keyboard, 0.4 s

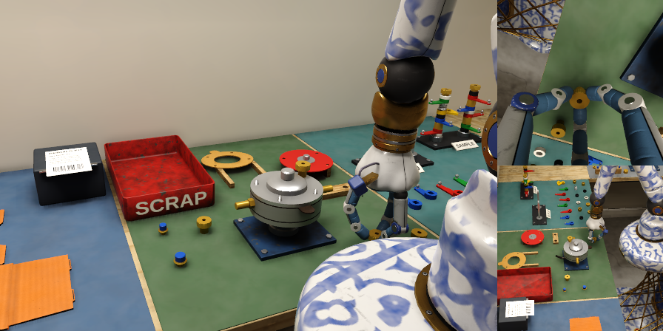R 214 386 594, 0 100 -1, -30 1 96, 18, tips 0 -18 146, 15 8 146, -15 8 145. Base. Camera 429, 1 42 91, 100 -3 0

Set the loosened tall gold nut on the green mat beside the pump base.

> d1 f17 e7 x15 thumb 0 -2 1 index 2 2 2 middle -3 1 2
